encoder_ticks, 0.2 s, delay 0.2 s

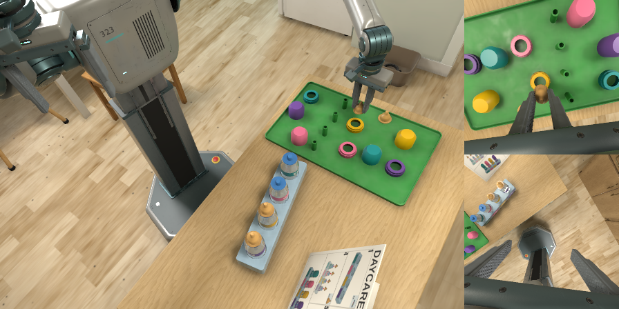R joints 134 49 -84 128 -42 100 -64, 338 -215 545, 0 0 -100, -50 -87 0, 128. L joints 71 69 -87 99 80 -77 -51, 547 488 99, 0 0 -100, -99 -14 0, 26. Torso joints 857. Base. Camera 946 -227 998, -51 26 -82, 63 76 -14
3577,2605,1089,3506,1567,3190,1315,128,2852,2829,1063,3171,2962,1177,1471,26,857,0,0,2048

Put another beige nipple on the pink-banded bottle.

3580,2604,1090,3504,1569,3192,1314,128,2896,2706,1071,3216,2955,1102,1633,26,855,0,0,2048
